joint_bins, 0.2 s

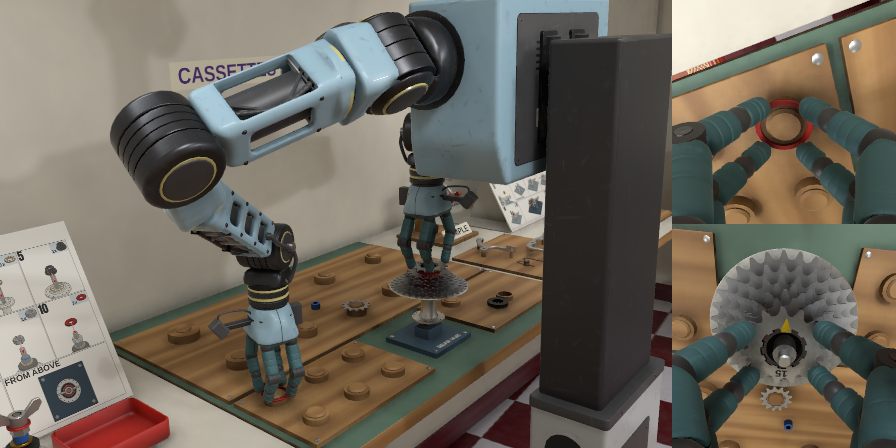R joints 68 31 -104 138 59 -88 14, 234 -60 147, -1 0 -100, -10 100 0, 38, tips 19 -27 131, 19 27 131, -19 26 131, -19 -27 131. L joints 54 73 -106 125 -134 58 47, 282 271 25, 0 0 -100, 94 -34 0, 19, tips 19 18 131, 19 -17 131, -19 -17 131, -19 17 131. Torso joints 863. Base. Camera -427 887 530, 66 -71 -27, -74 -67 -4

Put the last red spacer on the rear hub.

128 127 128 126 128 128 127 52 128 128 128 128 128 128 128 128 128 128 128 128 128 128 128 128 128 128 128 26 128 125 128 128 127 128 128 127 128 128 129 128 128 128 128 128
